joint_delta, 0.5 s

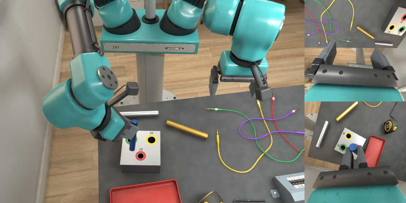R joints -13 60 47 18 82 62, 761 -32 198, -21 57 -80, 79 58 20, 15. L joints -11 35 82 -21 68 20, 682 231 276, 0 0 -100, 0 -100 0, 94. Camera 1103 34 732, -63 -1 -77, -2 100 0

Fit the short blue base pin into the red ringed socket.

R530541450609531635485
